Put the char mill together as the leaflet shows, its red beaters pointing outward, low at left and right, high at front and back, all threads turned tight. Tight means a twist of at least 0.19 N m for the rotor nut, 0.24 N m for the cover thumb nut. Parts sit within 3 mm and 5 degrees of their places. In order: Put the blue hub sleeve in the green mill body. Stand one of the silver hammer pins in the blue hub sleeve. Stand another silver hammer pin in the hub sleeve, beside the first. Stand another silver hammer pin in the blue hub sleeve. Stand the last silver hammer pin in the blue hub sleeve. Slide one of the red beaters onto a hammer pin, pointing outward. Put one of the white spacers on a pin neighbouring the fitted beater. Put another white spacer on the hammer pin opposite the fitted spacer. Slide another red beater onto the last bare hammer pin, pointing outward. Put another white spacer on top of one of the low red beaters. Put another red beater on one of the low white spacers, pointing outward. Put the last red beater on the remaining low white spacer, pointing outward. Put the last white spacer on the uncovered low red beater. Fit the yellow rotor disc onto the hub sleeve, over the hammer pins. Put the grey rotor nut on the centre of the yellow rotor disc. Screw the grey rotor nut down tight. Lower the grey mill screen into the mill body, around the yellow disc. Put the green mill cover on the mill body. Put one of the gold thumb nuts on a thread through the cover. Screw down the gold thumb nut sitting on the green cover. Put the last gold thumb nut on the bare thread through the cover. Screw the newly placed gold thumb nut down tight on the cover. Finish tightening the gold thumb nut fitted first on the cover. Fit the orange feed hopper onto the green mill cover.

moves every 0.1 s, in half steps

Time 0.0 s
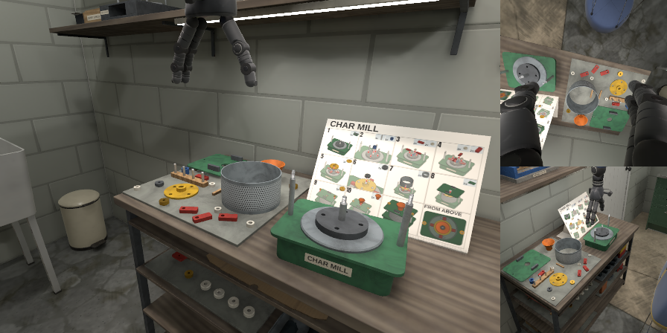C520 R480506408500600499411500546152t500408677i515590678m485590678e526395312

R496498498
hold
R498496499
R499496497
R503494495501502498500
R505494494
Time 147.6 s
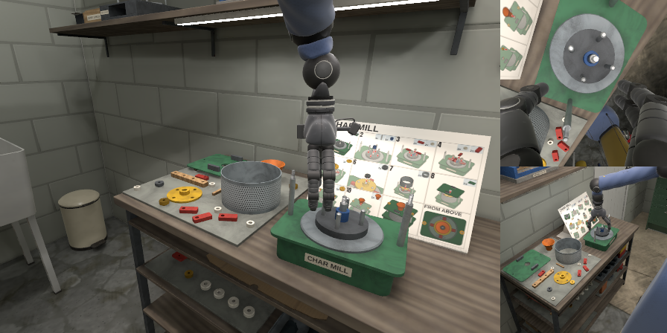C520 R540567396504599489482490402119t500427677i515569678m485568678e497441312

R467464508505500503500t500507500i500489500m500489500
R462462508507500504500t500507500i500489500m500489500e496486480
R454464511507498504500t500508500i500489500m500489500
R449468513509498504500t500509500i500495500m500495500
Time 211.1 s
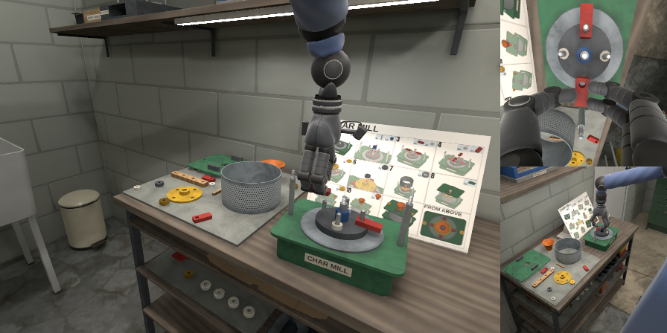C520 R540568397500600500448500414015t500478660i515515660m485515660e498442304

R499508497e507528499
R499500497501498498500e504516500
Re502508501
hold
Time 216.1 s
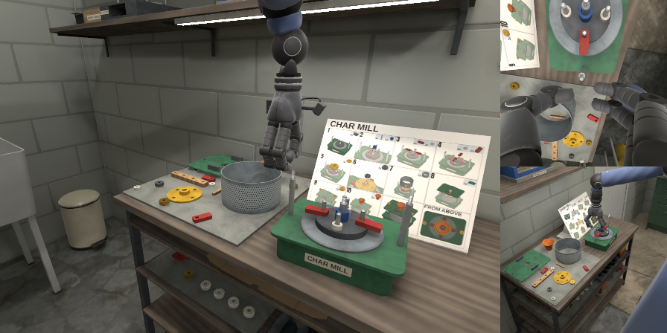C520 R519557408501600500449501414029t500474658i515525661m485524660e497439305

R414510547e501506538
R408524550
R402534554501502503500
R395538557
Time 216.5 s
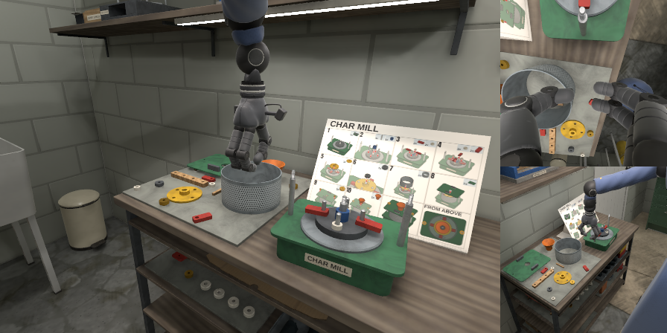C520 R499563419500600500448500415029t500474658i515525661m485524660e497441315

R391538557e498522566
R390534559
R389534561
R392536560
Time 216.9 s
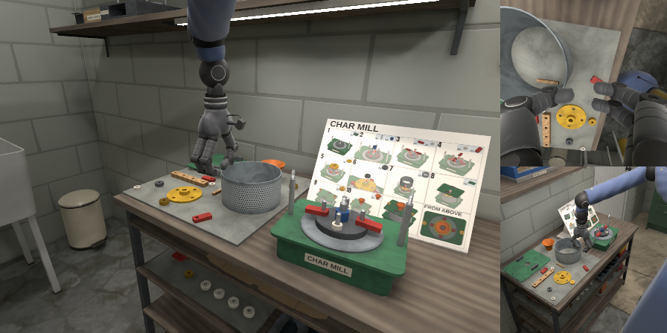C520 R475572432500600500448500415029t500474658i515525661m485524660e496445331

R392536560e486530587
R390536559e481524587
R390536559e479532588
R390536559502502501500e473534589
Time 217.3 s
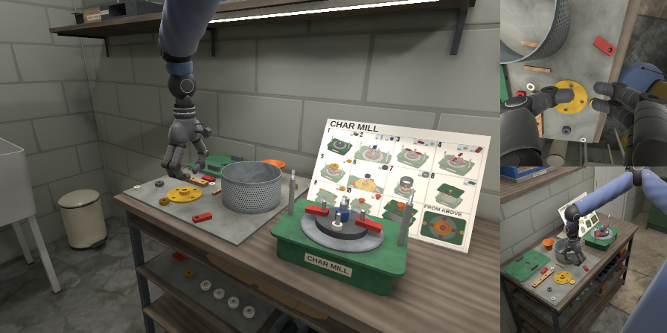C520 R452580445500600500448500415029t500474658i515525661m485524660e491451351

R390536559
R391536557
R393536558
R393536558
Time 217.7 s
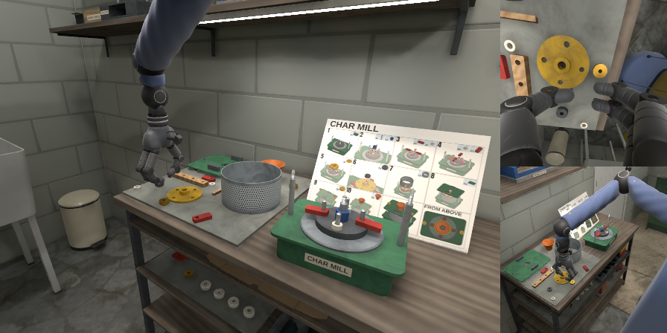C520 R429589458500600500447500415029t500474658i515525661m485524660e483459372

R398534557e453532586
R408532550
R420530543
R431526535
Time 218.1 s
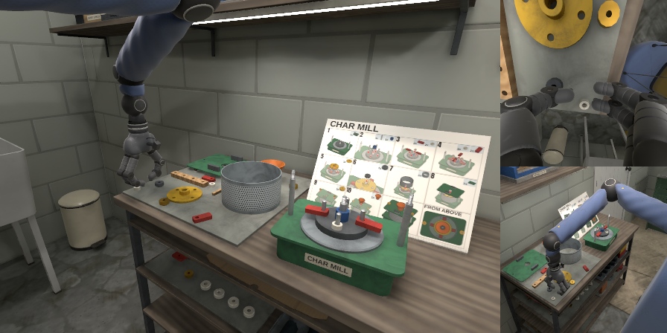C520 R410596468500600500447500415029t500474658i515525661m485524660e472465390

R446518527
R458516522
R472510515
R482506509500502500500
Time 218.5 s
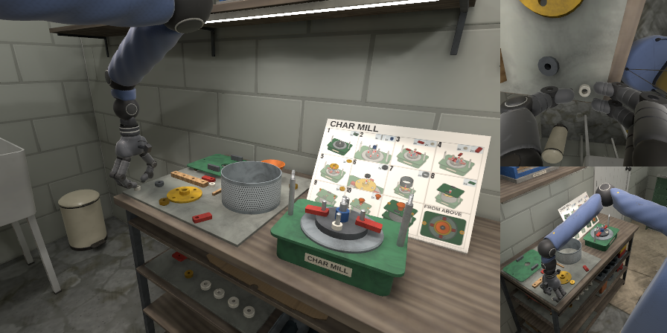C520 R402599472500600500447500415029t500474658i515525661m485524660e466469397

hold
R496500500
hold
hold
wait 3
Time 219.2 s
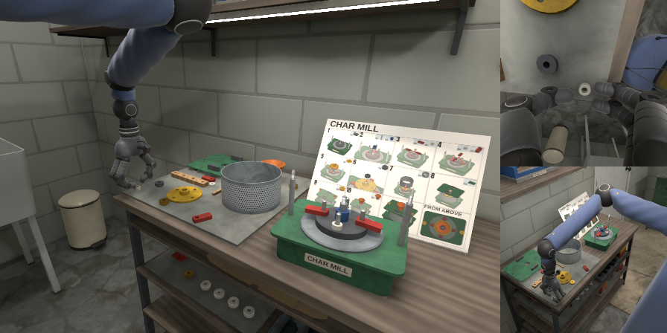C520 R402600472500600500447500415029t500474658i515525661m485524660e466470398

R498508499
R498516499
R498518499
R498514499
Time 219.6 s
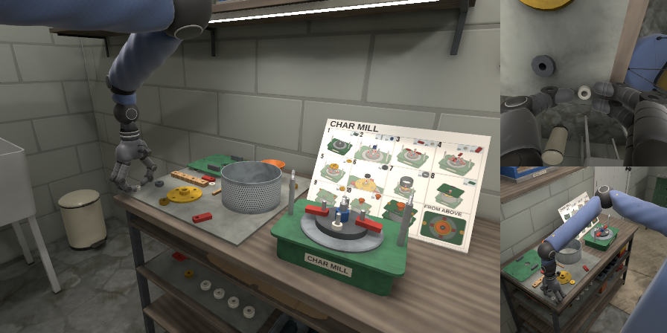C520 R402603472500600500447500415029t500474658i515525661m485524660e466472398

R497506501
R497500501
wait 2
Rt500505500i500494499m500495500
hold
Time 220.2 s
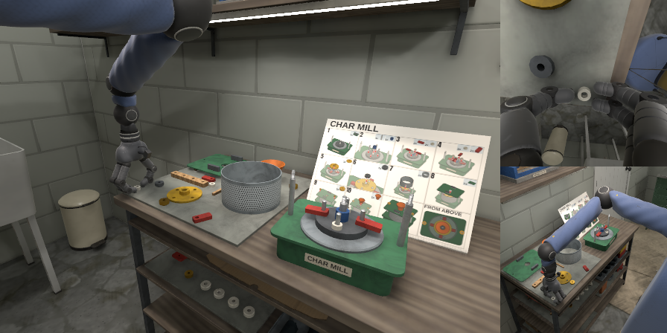C520 R402604472500600500447500415027t500475658i515524660m485524660e466473398

hold
Rt500503500i500495500m500495500
Ri500495500m500495500
Rt500503500
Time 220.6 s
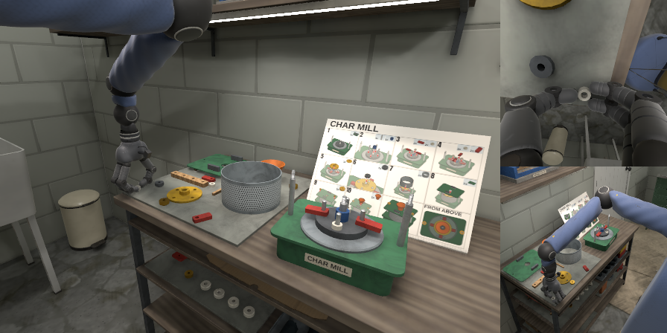C520 R402604472500600500447500415015t500479658i515517660m485517660e466473398

Rt500504500i500495500m500495500
Rt500501500i500495500m500495500
Ri500500501m500499500
Rt500501499i500500499m500499499
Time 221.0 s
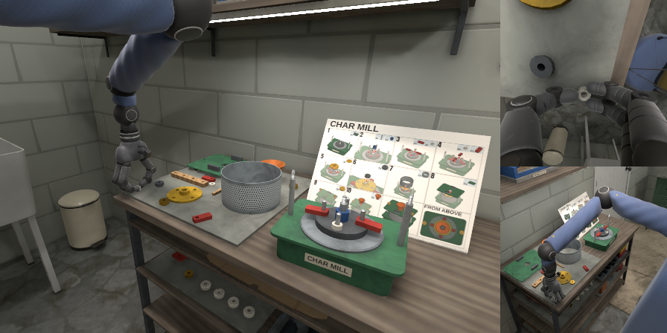C520 R402604472500600500447500415011t500480659i515513661m485514661e466473398

Rt500504497i500499498m500498498
Rt500505497i500497498m500497498
R498496499
R501494498i500496498m500496498
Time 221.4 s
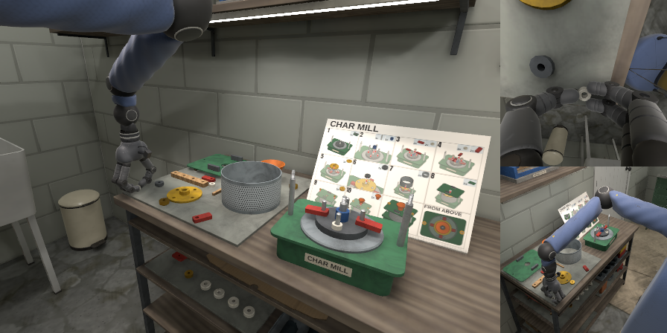C520 R402604472500600500447500415010t500482657i515514660m485515660e466473398

R510488494t500504499
R522484487
R535478479e523476471
R545474473500498500500e531474460
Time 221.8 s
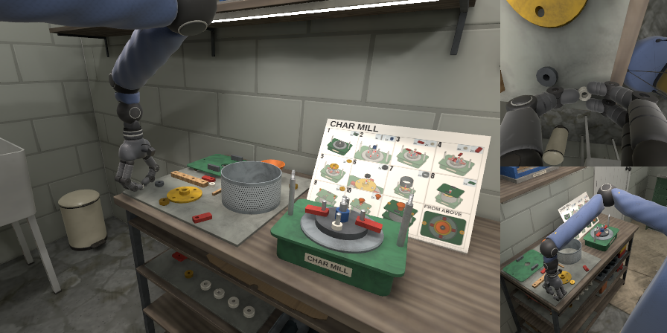C520 R407601469500600500447500415010t500482658i515514660m485515660e469470394

R556466468e540474446
R570462459e542472438
R583456454
R593458448
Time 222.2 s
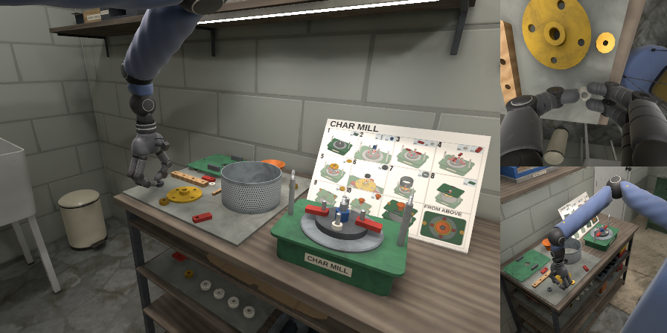C520 R422593461500600500447500415010t500482658i515514660m485515660e479463380

R598454446
R599454444
R599454444e537464411
R599454444e532464413
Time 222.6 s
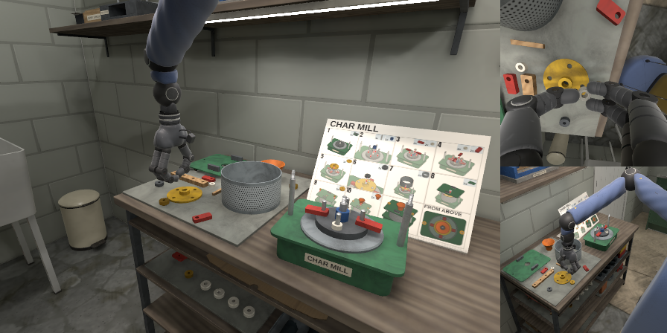C520 R445584449499600501447500415010t500482658i515514660m485515660e489455359

R599454444498498499500e528468413
R600456443e523472413
R599454444e520474416
R599454444e515476420
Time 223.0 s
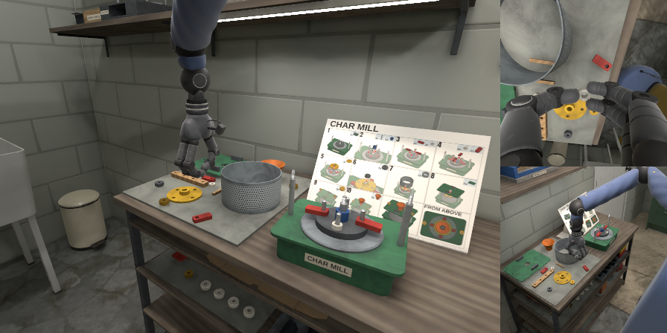C520 R467574437499600500448500414010t500482658i515514660m485515660e494448340

R599454444e512476421
R600454443e509478424
R600454443e506480429
R599454444499498497500e503482435
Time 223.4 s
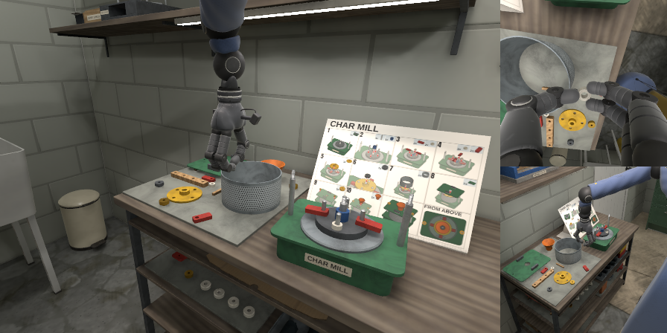C520 R490565424499600500448500414010t500482658i515514660m485515660e496442322

R599454444e502482438
R599454444e500484446
R597460445e500490455
R594470446498500499500e500496464
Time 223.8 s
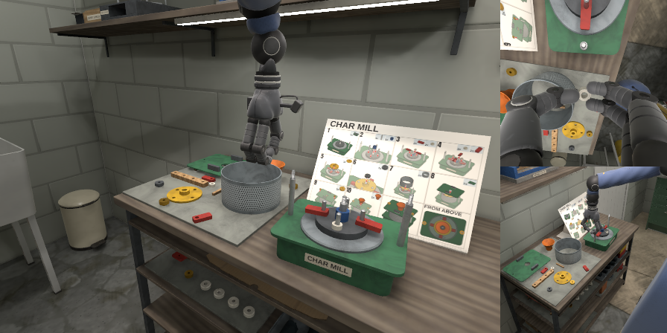C520 R512556412499600501449500414010t500482658i515514660m485515660e497438309

R589486451e501502476
R584502452496500498500
R575518457496500500500
R565530463
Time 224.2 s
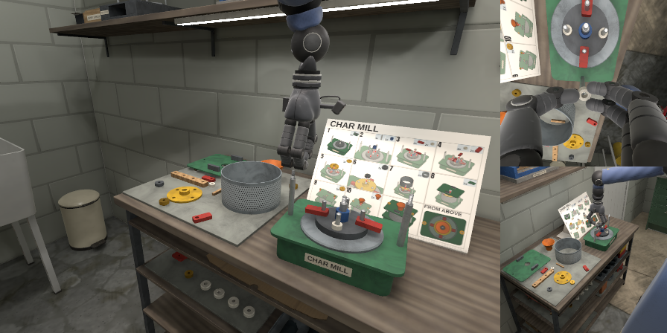C520 R531556402498600499449498414010t500482658i515514660m485515660e497439304

R555540470
R542544474498500499500
R529544481
R520540487
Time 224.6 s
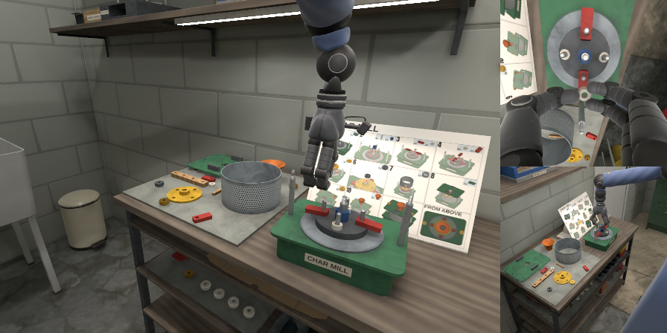C520 R542566396497600498449497414010t500482658i515514660m485515660e498445305

R513530491499500497500e504518518
R507518495
R501508498
Rt500503500i500495498m500495498
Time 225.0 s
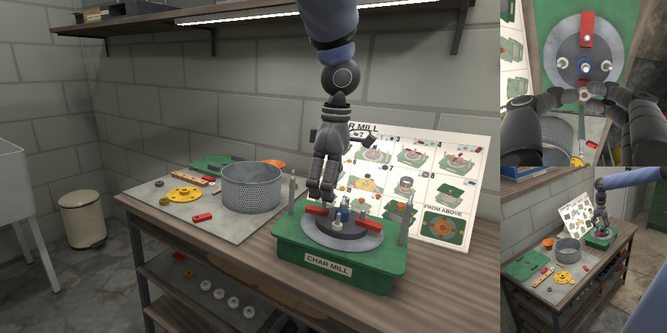C520 R544572395498600497449497414010t500482658i515514660m485515660e499447305

hold
hold
hold
hold
hold
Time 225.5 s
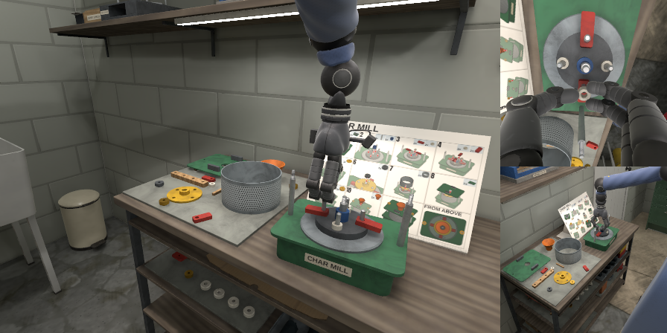C520 R544572395498600497449497414010t500481659i515513660m485514660e499447305

hold
R497500501497500501500
R496504503494500504500
R495510502
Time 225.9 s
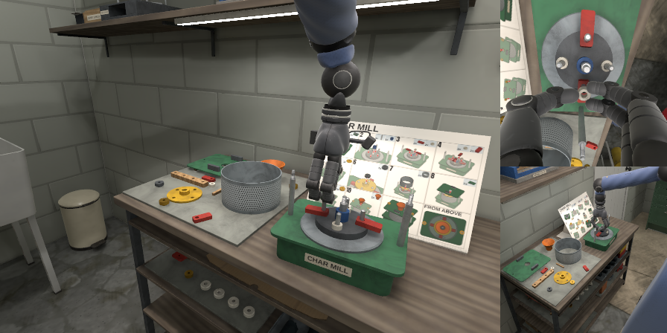C520 R544573395497600495449494414010t500481659i515513660m485514660e499447308

R496512500
R497514496
R498516499
R497518501
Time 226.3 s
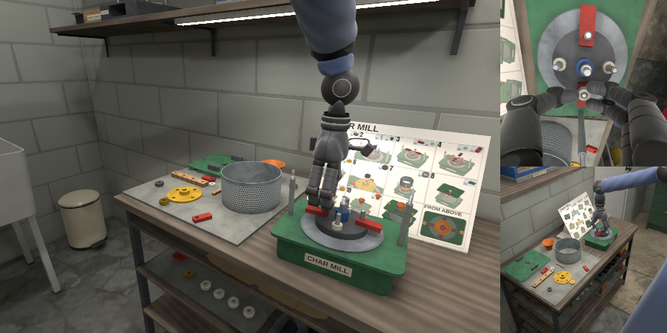C520 R544577395497600495449494414010t500481659i515513660m485514660e499450309

R497518501
R496512500
R496506500
hold
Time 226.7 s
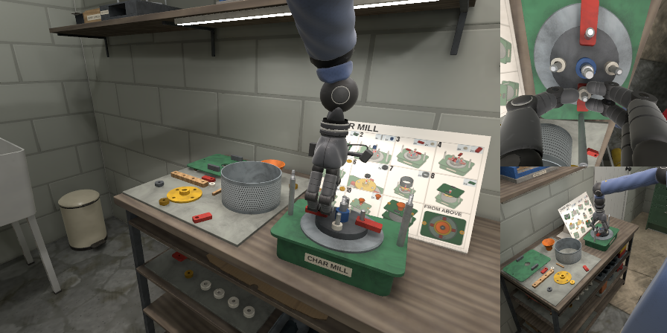C520 R544580395497600495449494414010t500481659i515513660m485514660e500452310

hold
Rt500503499i500497498m500497498
Rt500501499i500499499m500499499
Rt500499500i500501500m500501500
Rt500498500i500502500m500502500
Rt500496500i500504500m500504500
Rt500495500i500505500m500505500
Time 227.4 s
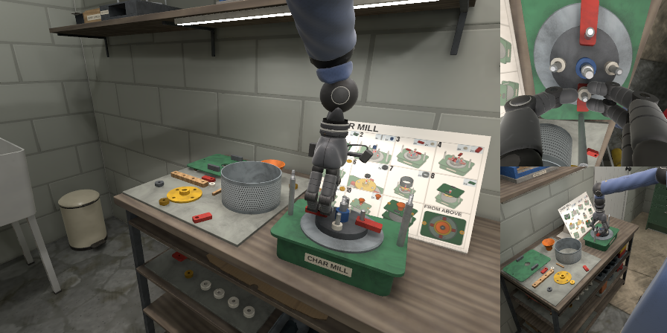C520 R544580395497600495449494414014t500479659i515515660m485516660e500452310

Rt500491500i500512500m500511500
Rt500495500i500509500m500509500
Rm500506500
hold
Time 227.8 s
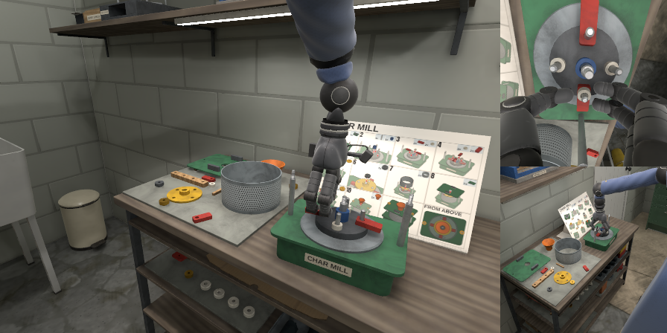C520 R544580395497600495449494414031t500472659i515525660m485526660e500452310

hold
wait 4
R496492500
R493486501500502500500
R487474504500508500500
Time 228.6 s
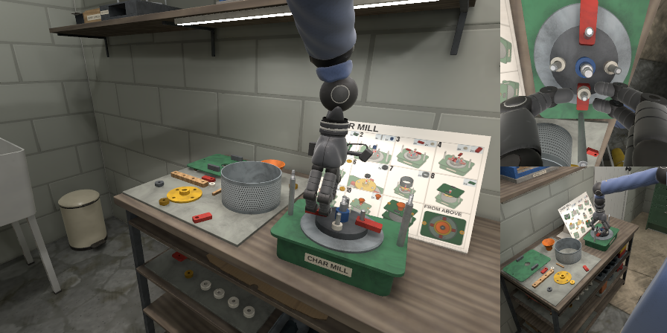C520 R544579395497600495449494414031t500472659i515526660m485526660e500451309

R479464507501514498500
R470452510502520496500
R462444513502526496500
R452438516504534497500e496478482
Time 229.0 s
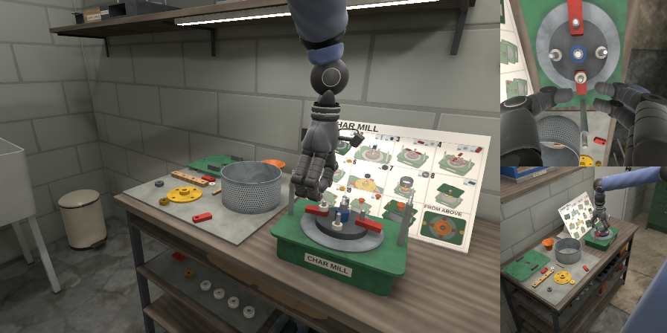C520 R538570397498600496437496423031t500472659i515526660m485526660e499448305

R445436520506542496500
R436442522504548497500
R429452525503552499500e497490496
R426472528502554501500e495476511
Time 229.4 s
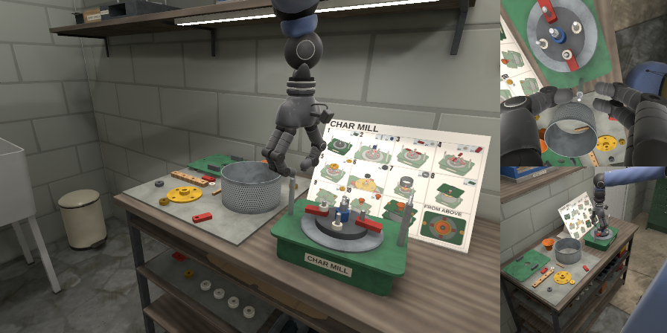C520 R525558402501600500414501450031t500472659i515526660m485526660e498443300

R423490529501556503500e496482518
R422510531501558503500e503508521
R421530528499558502500e508530524
R422546526499558502500e510540525
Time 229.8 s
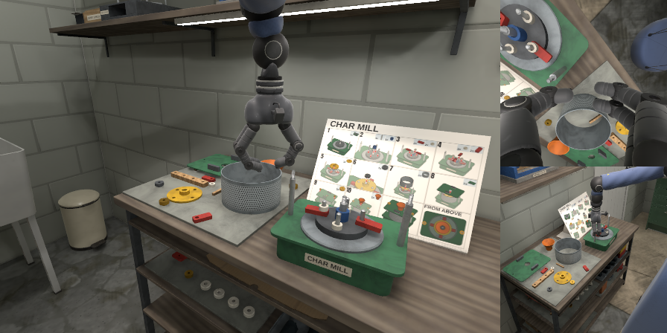C520 R509560408501600500400501491031t500472659i515526660m485526660e498442305

R421558528502560501500e510546530
R419564529502560501500
R418568531501560503500
R419572529501560503500
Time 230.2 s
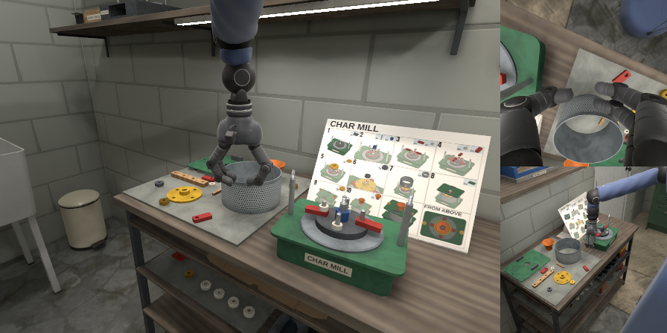C520 R492574414500600500407500536031t500472659i515526660m485526660e500452313

R421570528502558501500e505554540
R427566526502554501500
R430560523502550501500
R441552520502544501500
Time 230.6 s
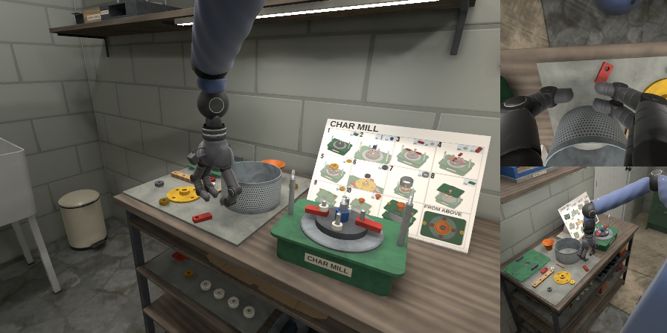C520 R476589419500600500429500571031t500472659i515526660m485526660e500464322

R451546518500538500500
R460536513500528500500
R469526509502520501500
R479516505502514501500
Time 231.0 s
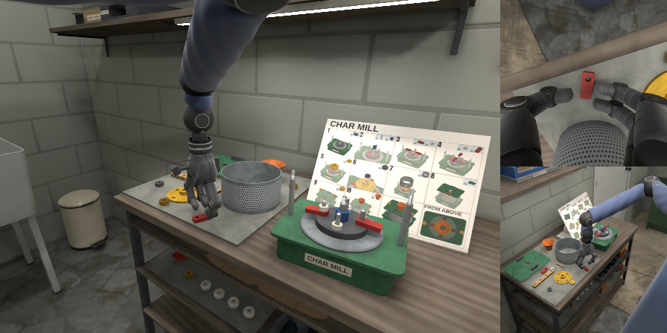C520 R468598422500600500447500585031t500472659i515526660m485526660e500471328

R489510504500508500500
R493504501
Re500500500
hold
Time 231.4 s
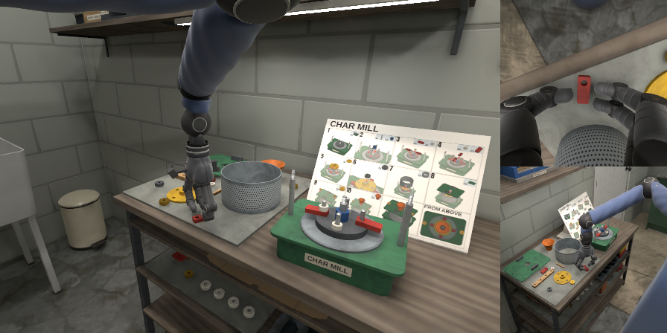C520 R466600423500600500450500587031t500472659i515526660m485526660e500472330

R497496501
hold
hold
hold
R497508501
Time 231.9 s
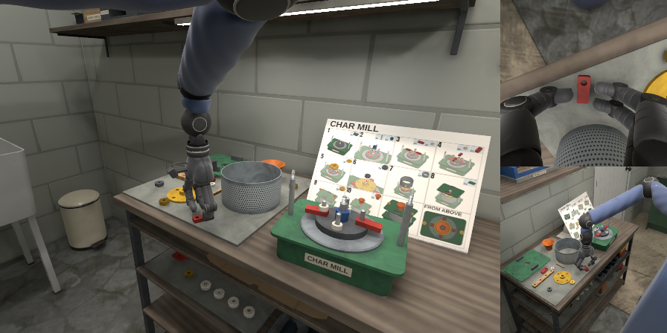C520 R466600423500600500450500587031t500472659i515526660m485526660e499472330

R497518501
R497514501
hold
R497498501
hold
Rt500505500i500496500m500496500
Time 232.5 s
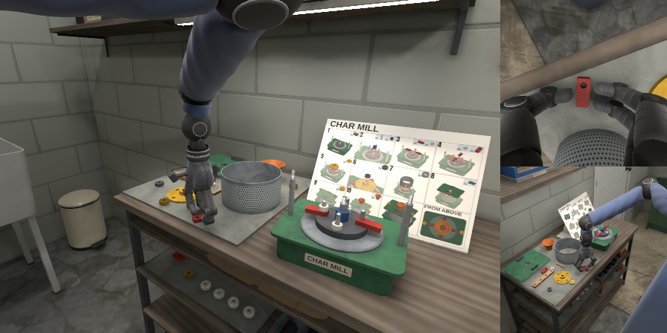C520 R466603423500600500450500587031t500472659i515526660m485526660e499474330

Rt500506500i500495500m500495500
Ri500495500m500495500
Rt500503500i500495500m500495500
Rt500502500i500495500m500495500
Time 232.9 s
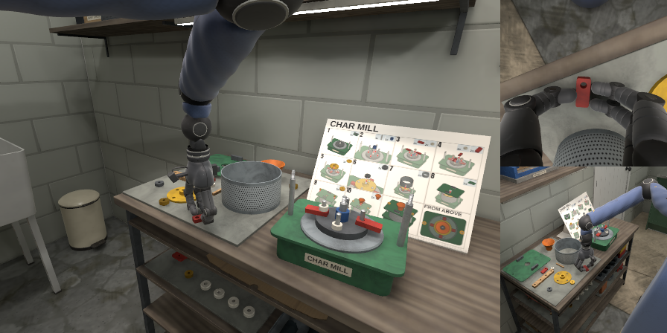C520 R466603423500600500450500587020t500478659i515520660m485521660e499474330

Rt500497500i500495500m500495500
Ri500499500m500495500
Rt500501499i500499499m500500499
R498496499t500504499i500499499m500500499
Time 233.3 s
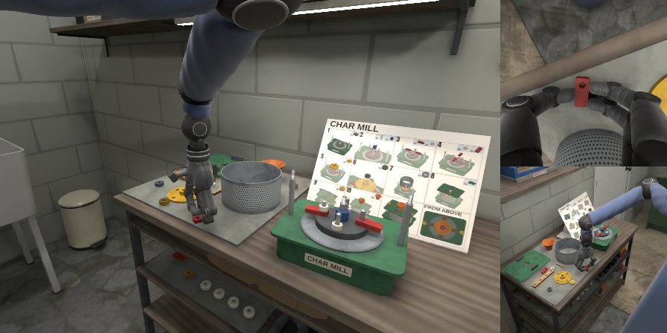C520 R466603423500600500450500587019t500476659i515517660m485516660e499474330

R500492500m500500499
R504488500t500504499i500498499m500498500
R513480497501498498500t500503499
R521468495501496498500t500504498i500497499m500497499
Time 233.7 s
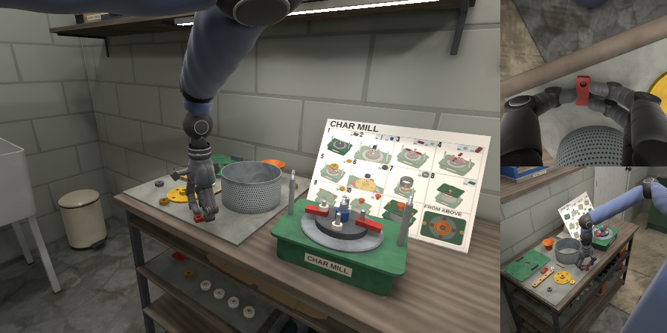C520 R468601423500600500450500586016t500479659i515517660m485517660e500473329

R531456491500494500500t500505498i500496499m500496498e503472477
R541448489499492502500e503466472
R553438488500490500500t500506497i500495498m500495498e502462470
R563430486500490500500i500494498e502458461
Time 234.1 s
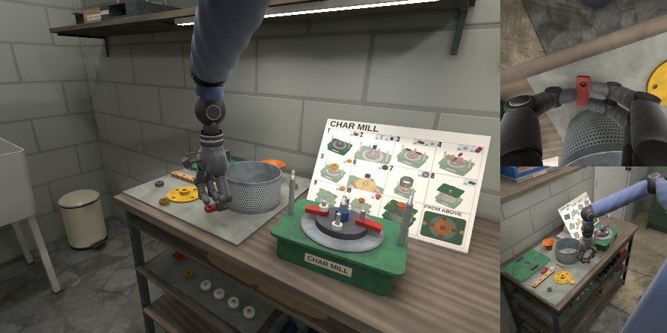C520 R477590421500600500445500583015t500479659i515517660m485517660e500465323

R571422484500488500500t500507497m500494498
R580420479498488499500
R583416481498488499500
R586416480498486499500
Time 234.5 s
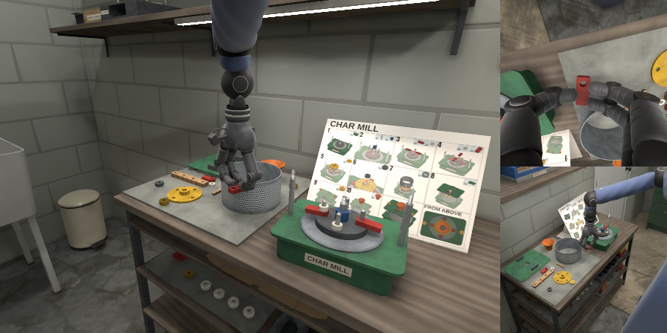C520 R495574417499600500437499578015t500479659i515517661m485517661e500456313

R585418482499486497500e494456477
R584424479499486497500e492454485
R584434479498486499500e488442492
R586446480500486500500e487446498
